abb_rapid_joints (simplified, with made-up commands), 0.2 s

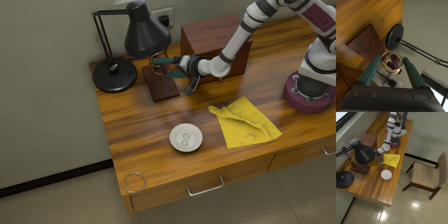R joints 48 40 115 -128 51 -147, 222 -469 125, -8 -84 -54, 25 -54 80, 67. Camera 948 -53 1060, -50 -28 -82, -47 88 -1
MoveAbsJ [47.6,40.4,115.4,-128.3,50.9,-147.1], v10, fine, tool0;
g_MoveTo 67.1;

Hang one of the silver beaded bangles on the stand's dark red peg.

MoveAbsJ [48.9,41.4,115.1,-130.4,50.9,-145.8], v60, fine, tool0;
g_MoveTo 57.2;
